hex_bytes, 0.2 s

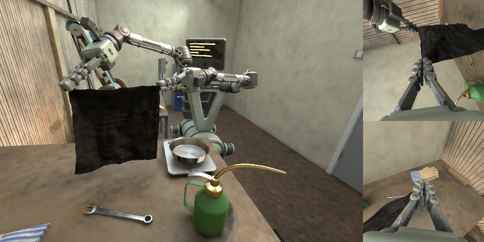R -278 79 413, -28 53 -80, -90 14 41, 2. L -54 89 508, -69 5 -73, 4 100 4, 1. Camera 370, 2 37 93, 100 -5 0

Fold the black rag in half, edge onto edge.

7D680F80E800800800F5E80982D801800800800FF0
